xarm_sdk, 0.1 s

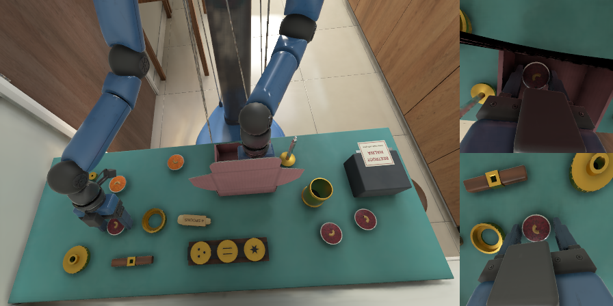R 598 -382 20, 34 0 -94, 1 -100 0, 68. L 490 41 22, 34 0 -94, 0 -100 0, 54. Base. Camera 697 3 658, -43 -5 -90, 5 100 -8
right.set_servo_cartesian([597.8, -382.4, 20.2, 179.9, -19.9, 0.6])
right.set_gripper_position(615)
left.set_servo_cartesian([489.9, 41.5, 22.4, 179.9, -19.9, 0.2])
left.set_gripper_position(485)
base.move(0.0, 0.0, 0.0)

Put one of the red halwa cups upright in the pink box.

right.set_servo_cartesian([598.0, -382.4, 19.8, 179.9, -19.8, 0.6])
right.set_gripper_position(588)
left.set_servo_cartesian([489.9, 41.5, 22.2, 179.9, -19.9, 0.2])
left.set_gripper_position(549)
base.move(-0.1, 0.1, 0.0)
